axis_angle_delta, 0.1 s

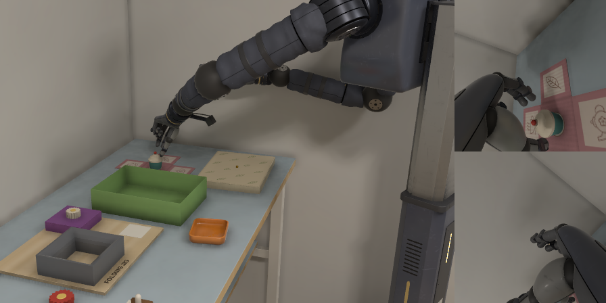R 603 45 322, 10 99 6, 99 -10 -3, 96, tips 15 -12 123, 21 106 124, 4 106 125, -13 107 122, -28 104 102. L 707 179 72, 29 27 -92, -79 61 -7, 58, tips 15 -10 125, 24 -83 126, 6 -83 126, -10 -40 66, -22 -39 59. Base. Camera -562 1278 659, 63 -70 -34, -74 -67 2

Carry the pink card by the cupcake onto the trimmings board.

right position: 0.0 0.0 0.0
left position: 0.1 0.0 -0.7; rotation: 0.54 -0.22 -0.81 4.8; gripper: 5.7; thumb: 0.0 0.0 0.0; index: 0.0 0.0 0.0; middle: 0.0 0.1 0.0; little: 0.0 0.0 0.0
base: 0.0 0.0 0.0
